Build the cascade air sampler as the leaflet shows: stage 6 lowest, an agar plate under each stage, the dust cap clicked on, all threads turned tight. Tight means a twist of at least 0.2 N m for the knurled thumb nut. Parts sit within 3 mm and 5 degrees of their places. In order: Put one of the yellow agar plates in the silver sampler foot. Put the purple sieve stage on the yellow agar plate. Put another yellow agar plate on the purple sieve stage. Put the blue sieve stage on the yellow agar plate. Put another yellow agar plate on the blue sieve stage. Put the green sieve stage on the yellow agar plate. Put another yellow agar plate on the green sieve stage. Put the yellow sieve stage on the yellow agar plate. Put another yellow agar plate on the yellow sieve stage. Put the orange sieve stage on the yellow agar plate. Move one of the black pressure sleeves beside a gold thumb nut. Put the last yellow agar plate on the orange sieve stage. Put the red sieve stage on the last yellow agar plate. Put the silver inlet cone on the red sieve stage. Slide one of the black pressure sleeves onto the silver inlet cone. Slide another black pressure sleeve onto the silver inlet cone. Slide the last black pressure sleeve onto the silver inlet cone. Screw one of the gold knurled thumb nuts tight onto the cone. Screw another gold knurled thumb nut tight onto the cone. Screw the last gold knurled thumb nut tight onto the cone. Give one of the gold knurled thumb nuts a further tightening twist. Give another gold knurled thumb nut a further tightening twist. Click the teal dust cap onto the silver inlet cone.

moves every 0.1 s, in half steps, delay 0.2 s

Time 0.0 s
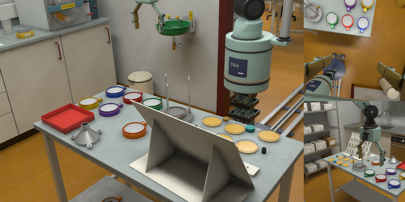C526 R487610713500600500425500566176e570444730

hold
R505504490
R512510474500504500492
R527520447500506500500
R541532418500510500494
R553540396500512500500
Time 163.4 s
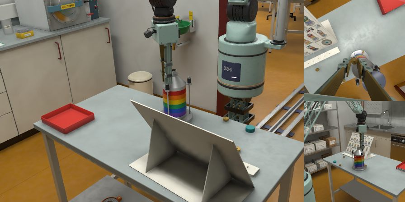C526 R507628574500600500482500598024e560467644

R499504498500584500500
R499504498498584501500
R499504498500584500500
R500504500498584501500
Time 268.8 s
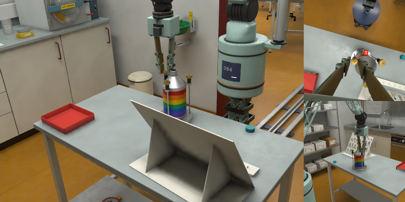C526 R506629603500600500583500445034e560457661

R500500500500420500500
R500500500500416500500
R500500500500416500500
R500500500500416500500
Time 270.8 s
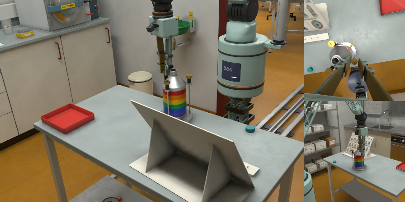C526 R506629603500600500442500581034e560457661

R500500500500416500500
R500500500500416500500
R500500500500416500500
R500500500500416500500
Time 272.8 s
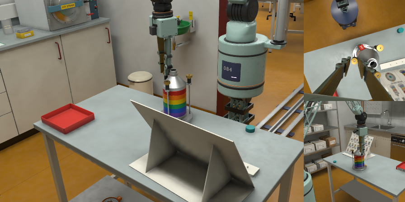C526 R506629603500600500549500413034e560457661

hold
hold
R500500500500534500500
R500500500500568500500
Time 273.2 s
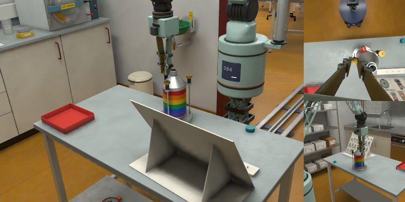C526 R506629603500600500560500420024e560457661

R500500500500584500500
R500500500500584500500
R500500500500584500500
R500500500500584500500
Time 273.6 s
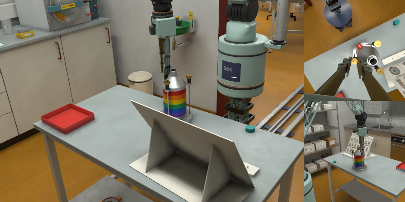C526 R506629603500600500518500402024e560457661

R499500498500584500500
R499500498500584500500
R499500498500584500500
R499500498500584500500
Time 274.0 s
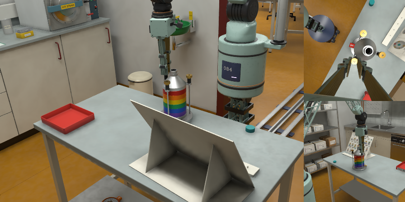C526 R506629603500600500459500409024e560457661

R499500498500584500500
R499500498500584500500
R499500498500584500500
R499502498500584500500
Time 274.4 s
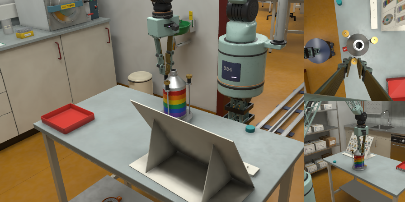C526 R506629603500600500414500448024e560457661

R499502498500584500500
R499502498500584500500
R499502498500584500500
R499502498500584500500
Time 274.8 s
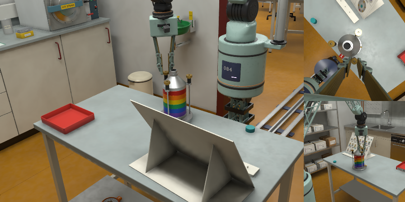C526 R506629603500600500400500507024e560457661

R499502498500584500500
R499502498500584500500
R499502498500584500500
R497502499500584500500
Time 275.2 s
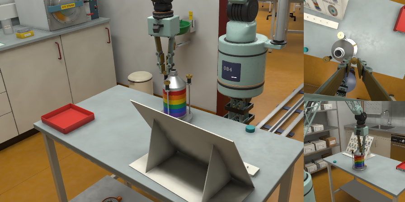C526 R506629603500600500422500562024e560457661

R497502499500584500500
R497502499500584500500
R497502499500584500500
R497502499500584500500
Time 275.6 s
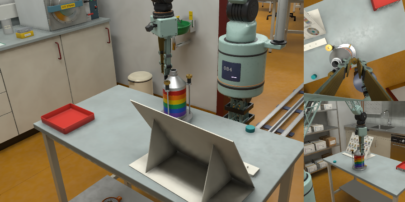C526 R506629603500600500464500593024e560457661

R497502499500584500500
R497502499500584500500
R497502499500584500500
R497502499500584500500
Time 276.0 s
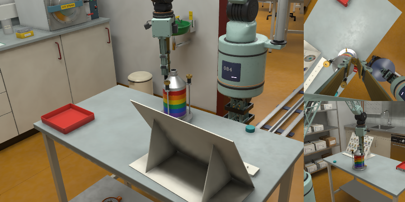C526 R506629603500600500531500595024e560457661

R497502499500584500500
R497502499500584500500
R498502501500584500500
R498502501500584500500
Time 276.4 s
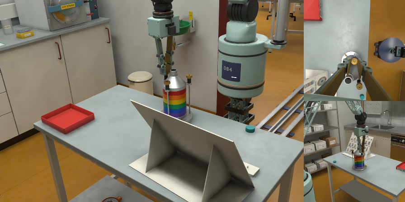C526 R506629603500600500579500561024e560457661

R498502501500584500500
R498502501500584500500
R498502501500584500500
R498502501500584500500
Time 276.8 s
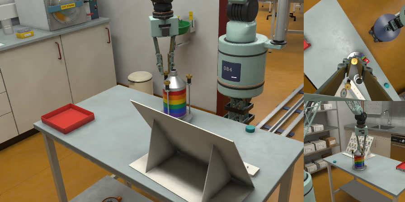C526 R506629603500600500600500505024e560457661

R500502500500580500500
R500502500500556500500
R500502500500524500500
hold
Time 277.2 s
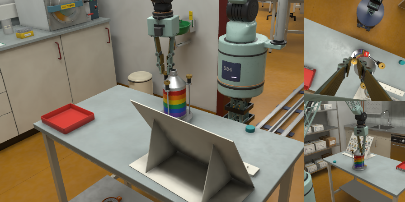C526 R506629603500600500586500449024e560457661

hold
R500502500500500500510
hold
hold
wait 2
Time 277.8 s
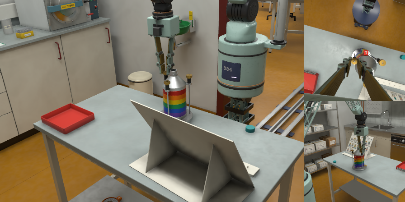C526 R506629603500600500583500444025e560457661

hold
R500500500500486500500
R500500500500456500500
R500500500500430500500
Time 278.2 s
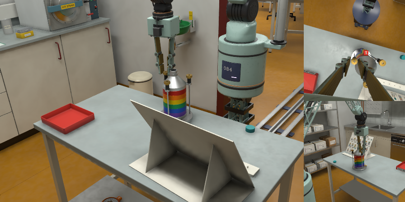C526 R506629603500600500584500445034e560457661

R500500500500418500500
R500500500500416500500
R500500500500414500500
R500500500500414500500
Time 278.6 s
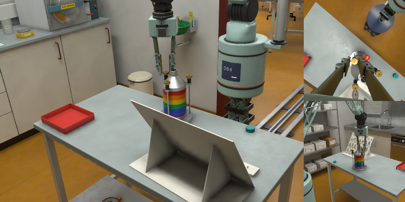C526 R506629603500600500600500491034e560457661

R500500500500416500500
R500500500500418500500
R500500500500416500500
R500500500500416500500
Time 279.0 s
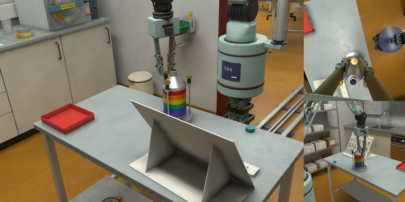C526 R506629603500600500587500550034e560457661

R500500500500416500500
R500500500500416500500
R500500500500416500500
R498500501500416500500
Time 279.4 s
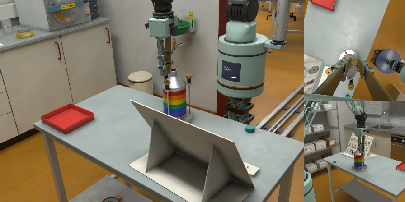C526 R506629603500600500543500590034e560457661

R498500501500416500500
R500500500500416500500
R502500499500418500500
R500500500500416500500
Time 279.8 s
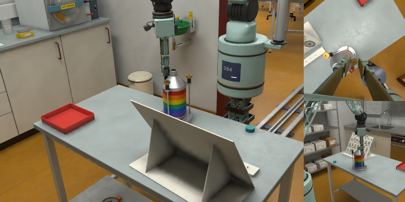C526 R506629603500600500483500599034e560457661

R500500500500416500500
R500500500500416500500
R500500500500416500500
R500500500500416500500
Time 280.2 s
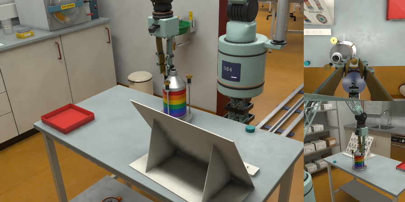C526 R506629603500600500430500572034e560457661

R500500500500418500500
R500500500500418500500
R500500500500416500500
R500500500500416500500
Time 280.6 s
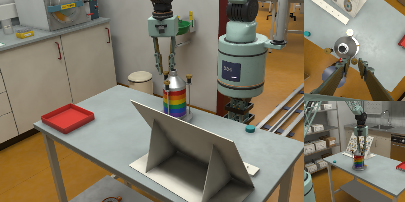C526 R506629603500600500402500520034e560457661

R500500500500416500500
R500500500500416500500
R499500498500416500500
R499500498500416500500
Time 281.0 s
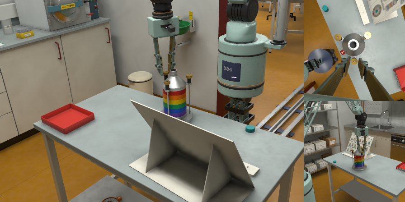C526 R506629603500600500408500460034e560457661

R500500500500416500500
R501500502500416500500
R500498500498416501500
R500500500498416501500
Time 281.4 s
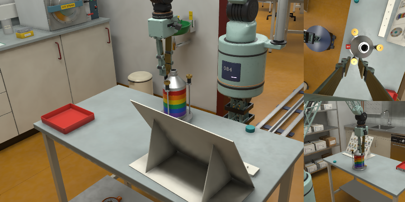C526 R506629603500600500447501415034e560457660

R500500500500416500500
R500500500500416500500
R500500500500418500500
R500500500500416500500
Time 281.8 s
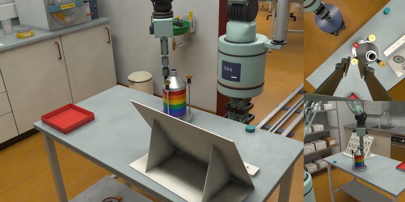C526 R506629603500600500505500400034e560457661

R500500500500424500482
R500500500500454500500
R500500500500484500500
hold
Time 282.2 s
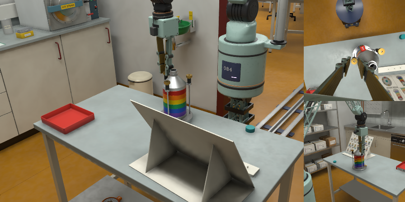C526 R506629603500600500558500418033e560457661

hold
hold
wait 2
R500500500500534500500
R500500500500568500500
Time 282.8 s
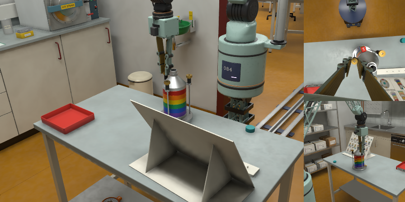C526 R506629603500600500560500420025e560457661

R500500500500584500500
R499500498500586500500
R499500498500586500500
R499500498500586500500
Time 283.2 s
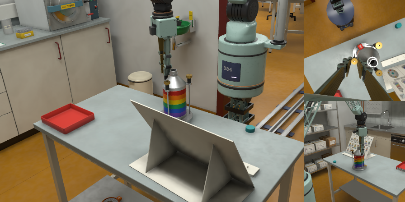C526 R506629603500600500525500403025e560457661

R499500498500584500500
R499500498500584500500
R499500498500584500500
R499500498500586500500
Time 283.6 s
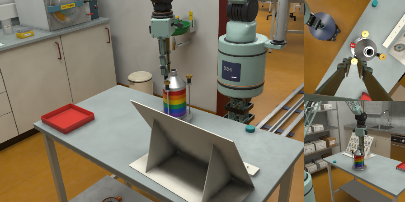C526 R506629603500600500465500406025e560457661

R499500498500586500500
R499500498500586500500
R499500498500586500500
R499500498500584500500
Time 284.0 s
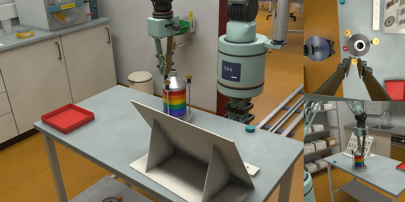C526 R506629603500600500417500444025e560457661

R499500498500586500500
R499500498500586500500
R499500498500586500500
R499500498500584500500
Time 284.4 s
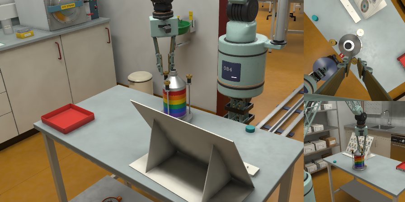C526 R506629603500600500400500501025e560457661

R499500498500586500500
R499500498500586500500
R497500499500586500500
R497500499498586501500
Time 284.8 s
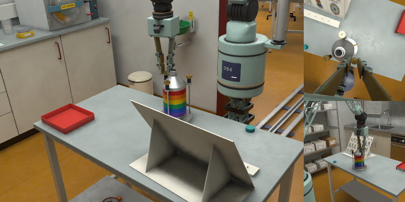C526 R506629603500600500419500558025e560457660

R497500499498586501500
R499500498500586500500
R499500498500586500500
R500500500500586500500
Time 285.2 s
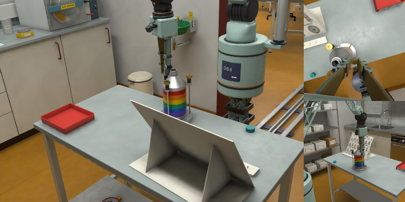C526 R506629603500600500467500594026e560457661

R502500499500586500500
R502500499500586500500
R501500497500586500500
R501500497500586500500
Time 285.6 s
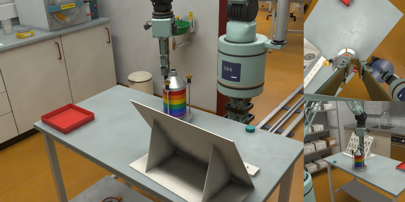C526 R506630603500600500519500598024e560457661

R499500498500588500500
R499500498498580501500
R499500498498550501500
hold
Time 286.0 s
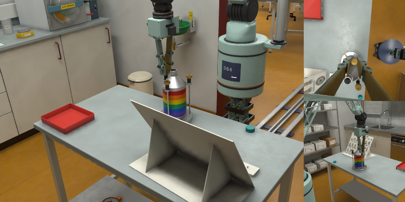C526 R506630603500600501577500563024e560457660

hold
R499500498500502500510
hold
hold
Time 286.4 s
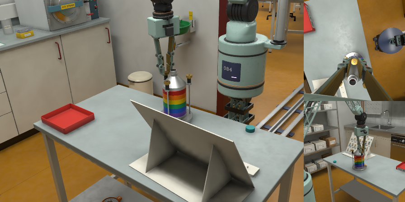C526 R506630603500600500589500546024e560457660

hold
hold
hold
R502482499
R502460499500496500500
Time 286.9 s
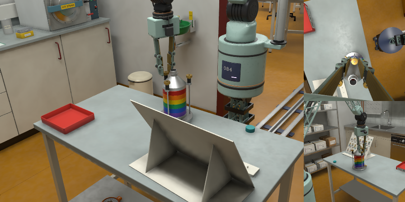C526 R506630603500600500589500545034e560457660

R507442495500482500500
R511442494500464500500
R512458493500442500500
R511472496499428498500
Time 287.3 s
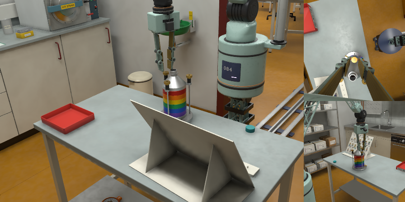C526 R506623603499600500587500549034e563454663

R511486494501420497500
R514490492502420499500
R516492492500420500500
R515492490500420500500
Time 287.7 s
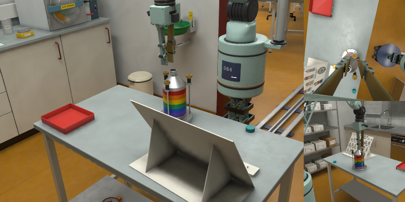C526 R509616601500600500555500584034e567451666

R515494490500420500500
R517496489502420499500
R518496491502420499500
R516498492499420498500
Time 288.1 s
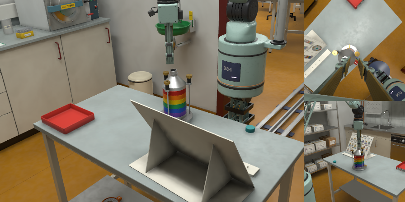C526 R512614600499600500507500600034e570450666

R516498492499420498500
R514498492499420498500
R517498489500420500500
R518498491500422500500
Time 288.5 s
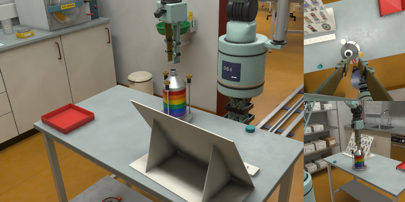C526 R515614598500600500445500584034e571450665

R516500492500422500500
R516502492500420500500
R516502492500420500500
R518502491499420498500
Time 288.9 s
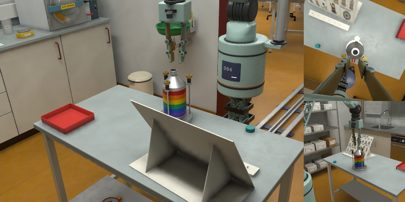C526 R519613596500600500409500541034e573450665

R516502492499420498500
R514504492500420500500
R515504490500420500500
R515506490500420500500
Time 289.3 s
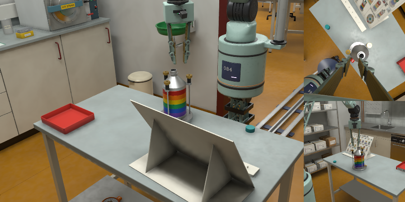C526 R522614594500600500401500484034e575450664

R516506492500422500500
R516508492500422500500
R514508492499420498500
R514510492499420498500
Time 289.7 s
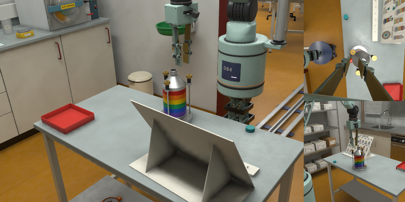C526 R525615592500600500426500433034e576450662

R512512493500420500500
R512512493500420500500
R512514493500420500500
R511516494499424498500
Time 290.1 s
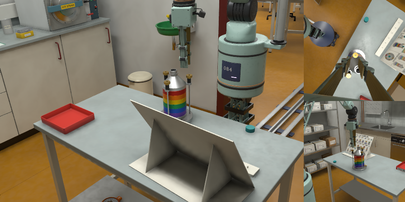C526 R528617591500600500474500403034e577451660

R511524494499438498500
R509532495500456500500
R507536497498476501500
R506532498
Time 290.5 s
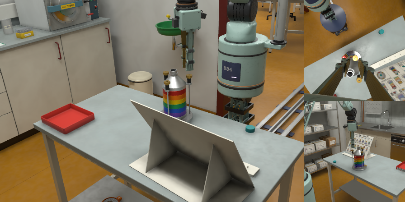C526 R531621589500600500527500404034e576452658

R500526500
R499518498
R500514500
R501512502500500500482
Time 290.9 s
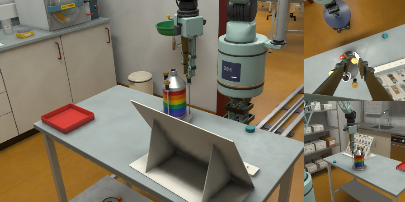C526 R532627589500600500537500407034e575454654

hold
hold
R500500500
hold
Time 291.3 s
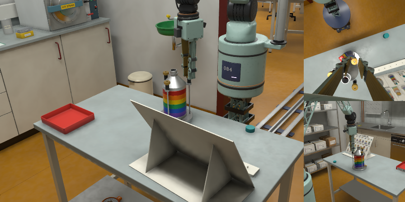C526 R532630589500600500537500407029e574456653

hold
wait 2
R500500500500534500500
R500500500500568500500
R500500500500586500500
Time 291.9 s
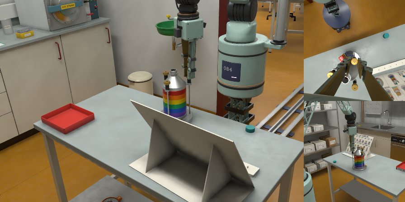C526 R532630589500600500537500407025e574456653

R500500500500584500500
R500500500500584500500
R500500500500584500500
R500500500500586500500
